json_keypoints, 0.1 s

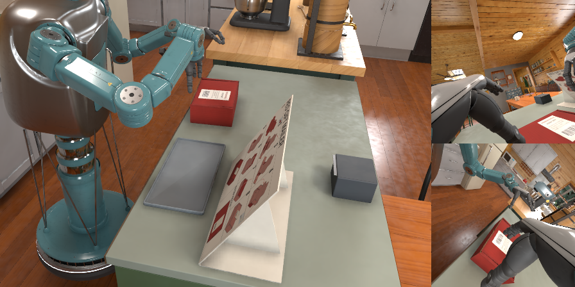R 470 -52 176, 3 3 -100, 14 99 3, 96, tips 15 -11 123, 21 106 124, 4 106 126. L 523 229 187, 43 -71 -55, -69 14 -71, 96, tips 15 12 123, 21 -103 125, 4 -106 125. Base. Camera 525 -1263 739, 2 83 -56, 100 0 4
{"right": {"points": [467.2, -55.1, 296.2, 462.2, -109.0, 174.4, 478.5, 5.8, 178.2], "thumb": [14.8, -11.5, 123.2], "index": [21.3, 106.1, 124.1], "middle": [3.9, 106.1, 125.5]}, "left": {"points": [471.6, 314.5, 253.2, 483.1, 236.8, 145.6, 563.2, 221.1, 227.9], "thumb": [14.8, 11.6, 123.2], "index": [21.1, -103.3, 125.0], "middle": [3.7, -105.9, 125.2]}, "base": [0.0, 0.0, 0.000]}

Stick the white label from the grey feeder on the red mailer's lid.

{"right": {"points": [458.1, -83.2, 307.3, 452.4, -137.5, 185.7, 468.4, -22.7, 189.0], "thumb": [14.8, -11.7, 123.5], "index": [21.2, 105.8, 124.6], "middle": [3.9, 105.9, 125.5]}, "left": {"points": [471.6, 314.6, 253.1, 483.0, 236.9, 145.4, 563.3, 221.2, 227.7], "thumb": [14.8, 11.9, 123.3], "index": [21.2, -105.4, 124.2], "middle": [3.8, -106.2, 125.2]}, "base": [-0.1, 0.0, 0.000]}
